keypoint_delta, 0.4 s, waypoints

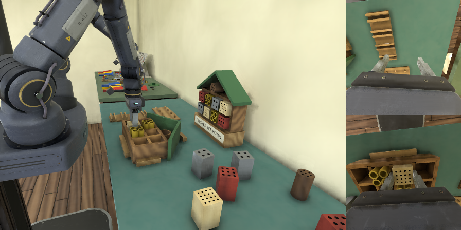R -152 332 760, 0 100 0, -37 1 93, 50. L -232 263 1145, 0 100 0, -19 0 98, 80. Base. Camera 1201, 2 35 94, 100 -4 0

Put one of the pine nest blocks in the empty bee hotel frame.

R501502500505501488494500516 L500500500 B500500500
